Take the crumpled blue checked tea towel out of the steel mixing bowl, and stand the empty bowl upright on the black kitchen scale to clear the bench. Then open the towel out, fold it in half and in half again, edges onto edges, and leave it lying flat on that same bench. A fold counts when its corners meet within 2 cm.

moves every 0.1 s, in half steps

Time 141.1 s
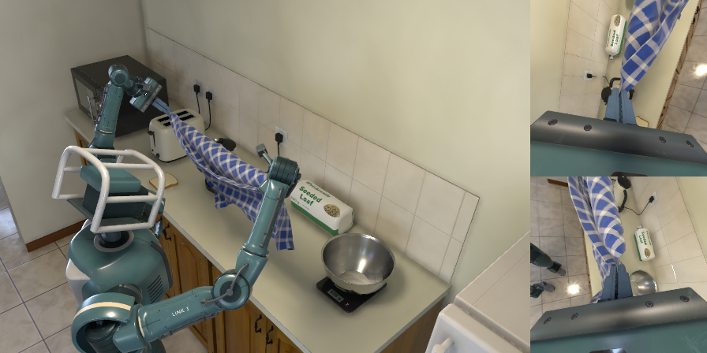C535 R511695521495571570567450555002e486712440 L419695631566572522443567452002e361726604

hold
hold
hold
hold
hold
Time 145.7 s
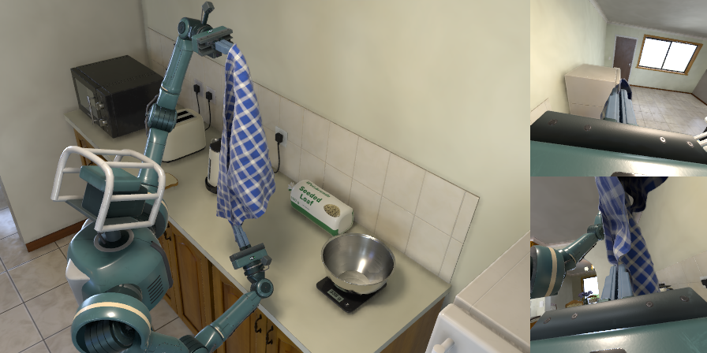C535 R483755547461436567587500550002e452799456 L482614561565504424424509436002e421681593

E499500
E489498
L500500500 E471494
E458491
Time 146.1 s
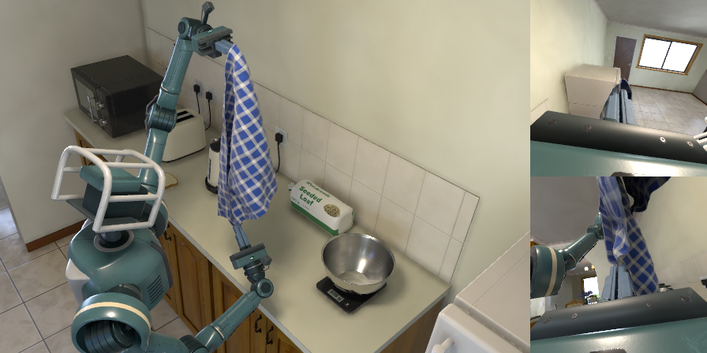C535 R483755547461436567587500550002e452799456 L482614561565504424424509436002e421681593

E460492
hold
hold
hold
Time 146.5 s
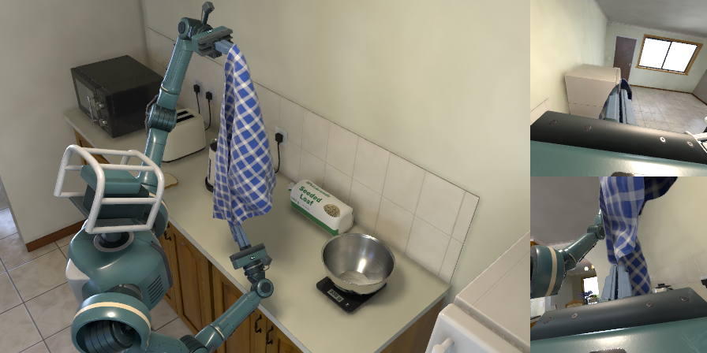C535 R483755547461436567587500550002e452799456 L482614561565504424424509436002e421681593

hold
hold
hold
hold
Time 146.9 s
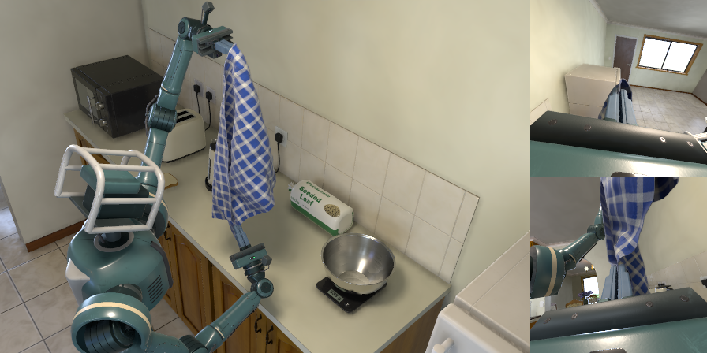C535 R483755547461436567587500550002e452798456 L482614561565504424424509436002e421681593

hold
hold
hold
hold
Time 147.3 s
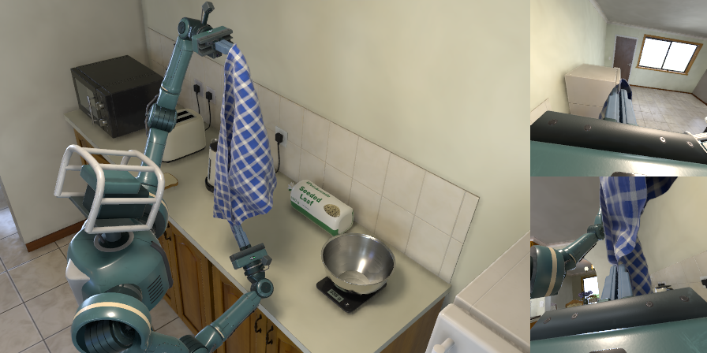C535 R483755547461436567587500550002e452799456 L482614561565504424424509436002e421681593

hold
hold
hold
hold
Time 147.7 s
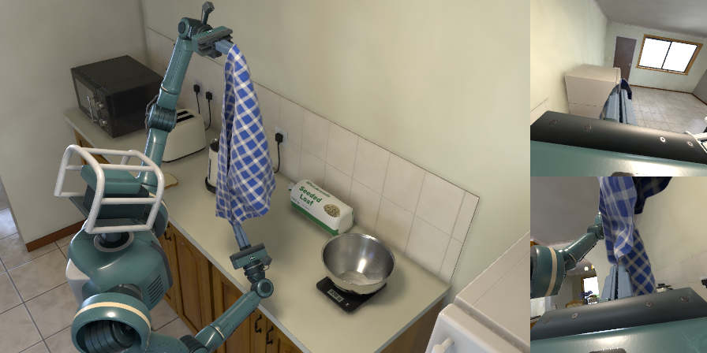C535 R483755547461436567587500550002e452799456 L482614561565504424424509436002e421681593

hold
hold
hold
R500500500501500501522
hold
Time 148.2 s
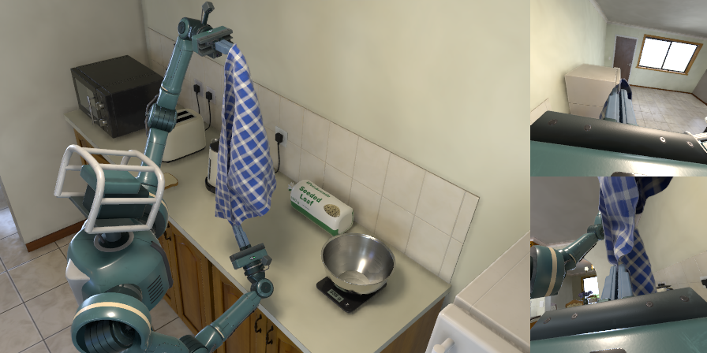C535 R483755547461436566587500550005e452799457 L482614561565504424424509436002e421681593

hold
hold
hold
hold
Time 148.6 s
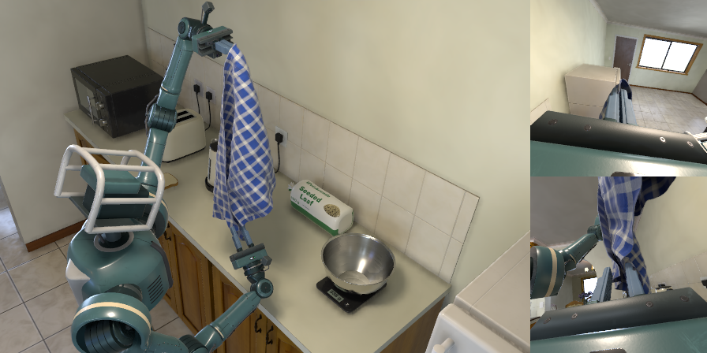C535 R483755547462436566587500550024e452799457 L482614561565504424424509436002e421681593

R499502499
R497508497
R494516498
R494520498
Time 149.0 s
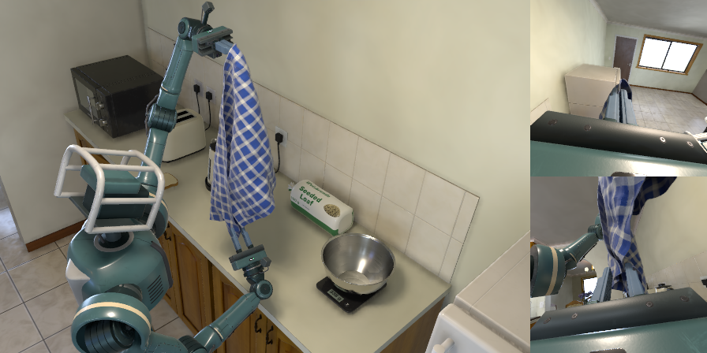C535 R482756546462436566587500550024e451799456 L482614561565504424424509436002e421681593

R494520498
R496518496e499504489
R496514496e503502487
hold
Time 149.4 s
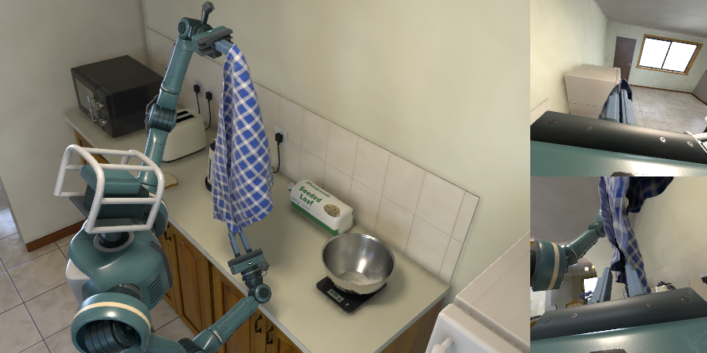C535 R481760546462436566587500550024e451800455 L482614561565504424424509436002e421681593

hold
hold
hold
hold
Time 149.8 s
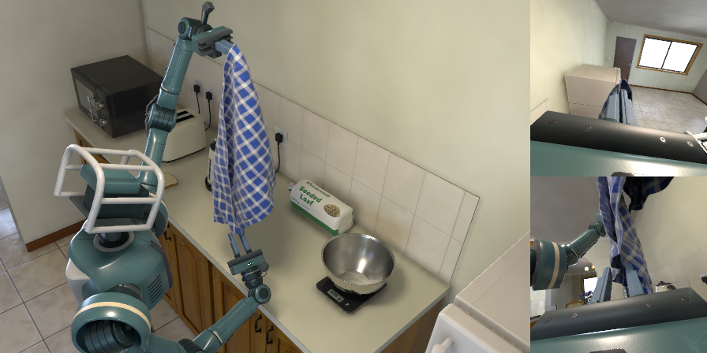C535 R481760545462436566587500550024e451800455 L482614561565504424424509436002e421681593

hold
hold
hold
hold
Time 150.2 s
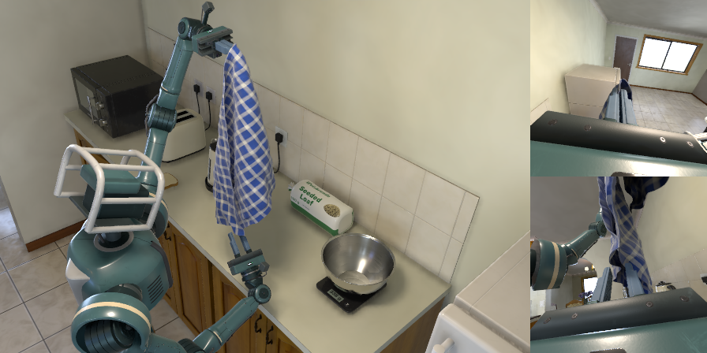C535 R481760546462436566587500550024e451800455 L482614561565504424424509436002e421681593

hold
hold
hold
hold
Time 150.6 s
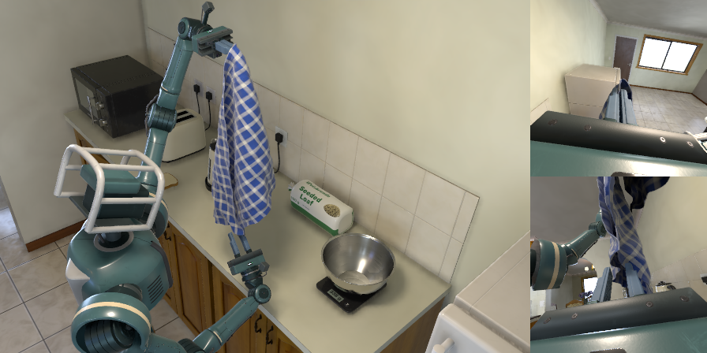C535 R481760546462436566587500550024e451800455 L482614561565504424424509436002e421681593

hold
hold
hold
hold
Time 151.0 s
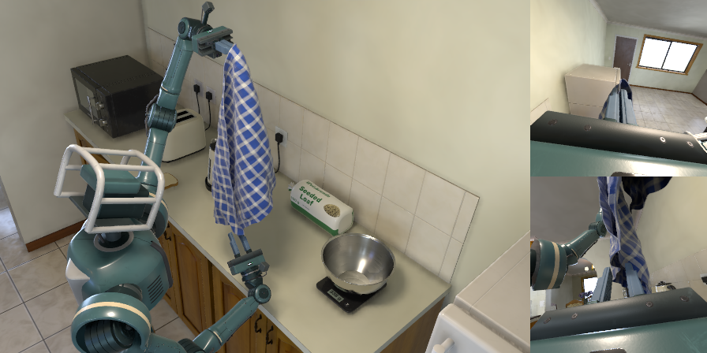C535 R481760546462436566587500550024e451800455 L482614561565504424424509436002e421681593

hold
hold
hold
hold
R505492494500500500510
